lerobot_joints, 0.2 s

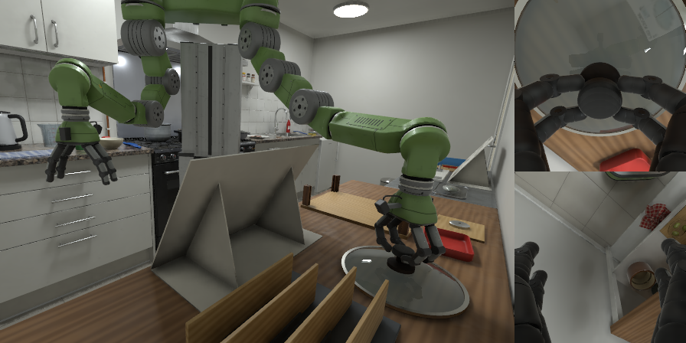R joints 10 -39 71 82 120 148 20, 383 -251 1002, 0 0 -100, 0 100 0, 126, tips 18 -74 147, 18 74 147, -18 74 147, -18 -74 147. L joints 37 45 0 40 148 102 129, 532 543 899, 0 0 -100, -95 -31 0, 30, tips 19 23 129, 18 -23 129, -18 -21 129, -18 21 129. Torso joints 838. Base. Camera 1047 225 1192, -97 -1 -22, -2 100 4
{"right_j1.pos": 10.3, "right_j2.pos": -39.4, "right_j3.pos": 70.6, "right_j4.pos": 81.5, "right_j5.pos": 119.9, "right_j6.pos": 148.0, "right_j7.pos": 19.6, "right_grip.pos": 100, "right_thumb_x.pos": 18.4, "right_thumb_y.pos": -73.8, "right_thumb_z.pos": 146.7, "right_index_x.pos": 18.4, "right_index_y.pos": 73.6, "right_index_z.pos": 146.7, "right_middle_x.pos": -18.4, "right_middle_y.pos": 73.6, "right_middle_z.pos": 146.7, "right_ring_x.pos": -18.4, "right_ring_y.pos": -73.6, "right_ring_z.pos": 146.7, "left_j1.pos": 37.4, "left_j2.pos": 45.4, "left_j3.pos": -0.1, "left_j4.pos": 39.9, "left_j5.pos": 148.0, "left_j6.pos": 102.4, "left_j7.pos": 128.8, "left_grip.pos": 24, "left_thumb_x.pos": 18.6, "left_thumb_y.pos": 23.1, "left_thumb_z.pos": 128.8, "left_index_x.pos": 18.4, "left_index_y.pos": -22.6, "left_index_z.pos": 129.4, "left_middle_x.pos": -18.4, "left_middle_y.pos": -20.7, "left_middle_z.pos": 129.2, "left_ring_x.pos": -18.4, "left_ring_y.pos": 21.0, "left_ring_z.pos": 129.2, "t1.pos": 837.9, "forward.pos": 0.0, "left.pos": 0.0, "turn_left.pos": 0.0}

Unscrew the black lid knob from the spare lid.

{"right_j1.pos": 10.3, "right_j2.pos": -39.5, "right_j3.pos": 70.6, "right_j4.pos": 81.6, "right_j5.pos": 119.9, "right_j6.pos": 148.0, "right_j7.pos": 19.5, "right_grip.pos": 100, "right_thumb_x.pos": 18.4, "right_thumb_y.pos": -73.8, "right_thumb_z.pos": 146.7, "right_index_x.pos": 18.4, "right_index_y.pos": 73.6, "right_index_z.pos": 146.7, "right_middle_x.pos": -18.4, "right_middle_y.pos": 73.6, "right_middle_z.pos": 146.7, "right_ring_x.pos": -18.4, "right_ring_y.pos": -73.6, "right_ring_z.pos": 146.7, "left_j1.pos": 37.4, "left_j2.pos": 44.6, "left_j3.pos": 1.7, "left_j4.pos": 38.8, "left_j5.pos": 148.2, "left_j6.pos": 102.2, "left_j7.pos": 97.8, "left_grip.pos": 32, "left_thumb_x.pos": 18.5, "left_thumb_y.pos": 28.2, "left_thumb_z.pos": 129.7, "left_index_x.pos": 18.4, "left_index_y.pos": -28.2, "left_index_z.pos": 130.4, "left_middle_x.pos": -18.4, "left_middle_y.pos": -29.0, "left_middle_z.pos": 130.2, "left_ring_x.pos": -18.4, "left_ring_y.pos": 28.2, "left_ring_z.pos": 130.2, "t1.pos": 837.8, "forward.pos": 0.0, "left.pos": 0.0, "turn_left.pos": 0.0}
